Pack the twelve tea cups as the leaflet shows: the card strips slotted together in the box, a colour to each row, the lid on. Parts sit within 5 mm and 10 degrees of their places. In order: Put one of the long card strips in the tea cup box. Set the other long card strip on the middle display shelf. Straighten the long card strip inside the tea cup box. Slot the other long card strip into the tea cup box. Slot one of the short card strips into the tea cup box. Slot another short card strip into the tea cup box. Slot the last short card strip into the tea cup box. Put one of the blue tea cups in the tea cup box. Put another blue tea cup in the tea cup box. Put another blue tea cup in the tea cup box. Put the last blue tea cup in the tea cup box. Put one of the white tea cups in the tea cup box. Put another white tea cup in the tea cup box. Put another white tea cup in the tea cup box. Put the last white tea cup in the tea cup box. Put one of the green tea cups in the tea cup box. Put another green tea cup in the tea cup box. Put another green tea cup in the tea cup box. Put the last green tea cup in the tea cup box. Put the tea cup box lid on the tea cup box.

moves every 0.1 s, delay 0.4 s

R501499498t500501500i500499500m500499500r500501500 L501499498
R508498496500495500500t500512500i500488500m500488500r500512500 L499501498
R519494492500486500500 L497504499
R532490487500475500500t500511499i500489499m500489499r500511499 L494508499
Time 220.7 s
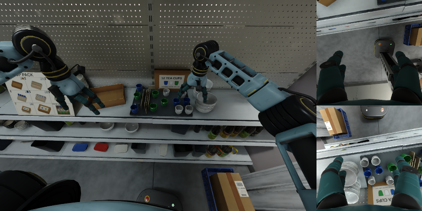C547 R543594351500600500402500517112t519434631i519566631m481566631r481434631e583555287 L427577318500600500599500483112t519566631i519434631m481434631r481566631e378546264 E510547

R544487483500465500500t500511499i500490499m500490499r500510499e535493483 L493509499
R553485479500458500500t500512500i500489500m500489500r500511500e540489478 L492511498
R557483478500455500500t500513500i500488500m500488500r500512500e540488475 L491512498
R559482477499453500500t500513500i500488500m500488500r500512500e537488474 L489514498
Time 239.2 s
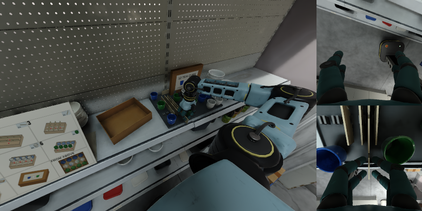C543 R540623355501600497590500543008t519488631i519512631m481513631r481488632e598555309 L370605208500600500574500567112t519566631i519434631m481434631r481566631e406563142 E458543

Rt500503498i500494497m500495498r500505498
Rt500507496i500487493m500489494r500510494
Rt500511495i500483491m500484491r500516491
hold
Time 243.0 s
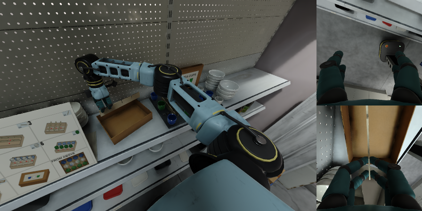C543 R429597345496600493571498429000t519493630i519507631m481508631r481494631e506549330 L370605208500600500574500567112t519566631i519434631m481434631r481566631e407564142 E458543

hold
R501500499501500500500
hold
R502499500
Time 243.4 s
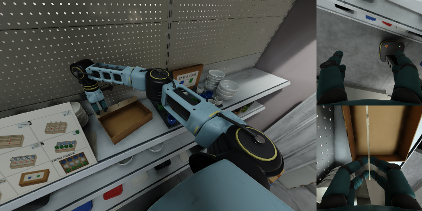C543 R424602345494600494568499426000t519493630i519507631m481508631r481494631e501551327 L370605208500600500574500567112t519566631i519434631m481434631r481566631e407564142 E458543

hold
hold
R503499501
R504499501
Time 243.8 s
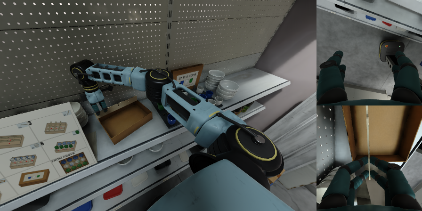C543 R424602345494600495568500426000t519493630i519507631m481508631r481494631e501551327 L370605208500600500574500567112t519566631i519434631m481434631r481566631e407564142 E458543

hold
hold
Rt500509496i499485492m499486493r499515491
hold
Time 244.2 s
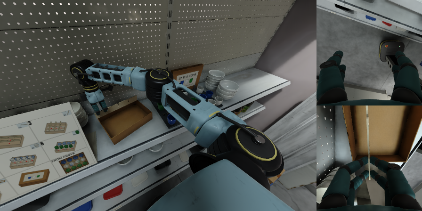C543 R424602345494600495568500426000t519493630i519507631m481508631r481494631e501551327 L370605208500600500574500567112t519566631i519434631m481434631r481566631e407564142 E458543

hold
R505503499499501500500
R508506499
R508509499
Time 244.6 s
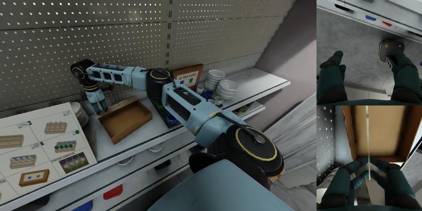C543 R424602345494600495568500426000t519493630i519507631m481508631r481494631e502551327 L370605208500600500574500567112t519566631i519434631m481434631r481566631e407564142 E458543

R506509500
R503511500
R502512500
R502512500
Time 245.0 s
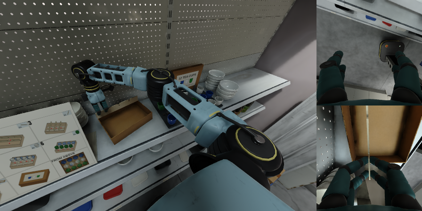C543 R425602345494600494567500426000t519493631i519507631m481508630r481494630e503551328 L370605208500600500574500567112t519566631i519434631m481434631r481566631e407564142 E458543

R503511501
R505507502
R507505504
R506503503501500499500
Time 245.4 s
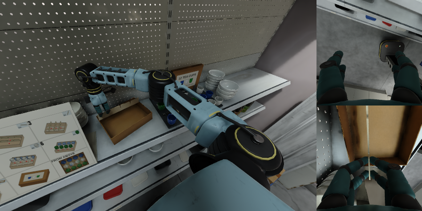C543 R426606345494600494567499426000t519493631i519507631m481508630r481494630e503553328 L370605208500600500574500567112t519566631i519434631m481434631r481566631e407564142 E458543

R504504501
R501507499502500498500
R500510498503500497500
R500513498504500496500
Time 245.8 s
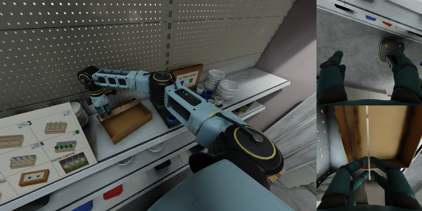C543 R427609346494600494567499426000t519493630i519507631m481508630r481494630e504554329 L370605208500600500574500567112t519566631i519434631m481434631r481566631e407564142 E458543

R500515497504500496500
R500518498
R501520499
R501524499
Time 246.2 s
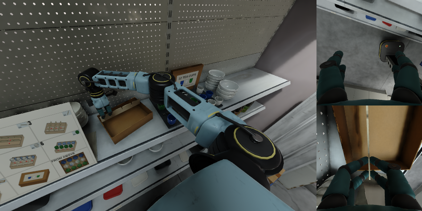C543 R427611346496600496567499426000t519493631i519507631m481508630r481494630e503555329 L370605208500600500574500567112t519566631i519434631m481434631r481566631e407564142 E458543

R502526499t501509496i499485492m499486493r499515492
R502524499
R502518500
R502511500
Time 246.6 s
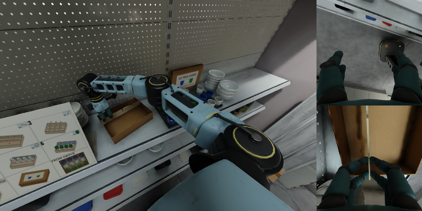C543 R427616346500600499567499426000t519493631i519507631m481508630r481494630e501557327 L370605208500600500574500567112t519566631i519434631m481434631r481566631e407564142 E458543

hold
hold
hold
hold
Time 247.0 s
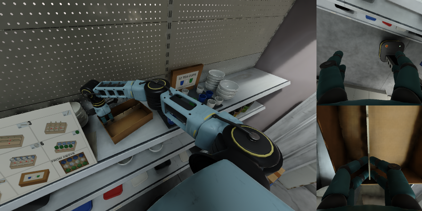C543 R427624346500600499567499426000t519493630i519507631m481508630r481494630e500560326 L370605208500600500574500567112t519566631i519434631m481434631r481566631e407564142 E458543

R501499500
R502497500
R502494500
R502492500
R502492499
R502494499
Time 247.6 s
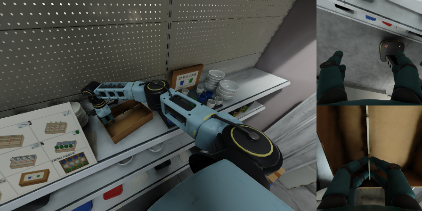C543 R426625346500600500567500426000t519493630i519507631m481508630r481494630e500561326 L370605208500600500574500567112t519566631i519434631m481434631r481566631e407564142 E458543

hold
hold
hold
hold
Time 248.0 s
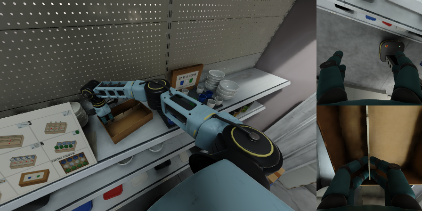C543 R427623346500600499567500426000t519493630i519507631m481508630r481494630e501560326 L370605208500600500574500567112t519566631i519434631m481434631r481566631e407564142 E458543

hold
hold
R501500499
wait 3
R502502499
R502504499
